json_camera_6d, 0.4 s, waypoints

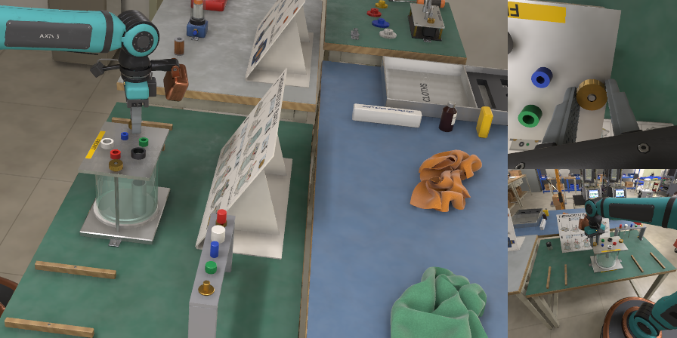R -271 -103 1766, -8 84 54, -21 -55 81, 29. Camera 1841, 7 -84 -54
{"arm": {"position": [-0.271, -0.103, 1.766], "rotation": [-0.974, 0.050, -0.222, -0.213, -0.546, 0.810], "gripper": 0.029}}

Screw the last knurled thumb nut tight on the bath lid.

{"arm": {"position": [-0.272, -0.101, 1.765], "rotation": [-0.866, -0.329, 0.377, 0.493, -0.436, 0.753], "gripper": 0.017}}
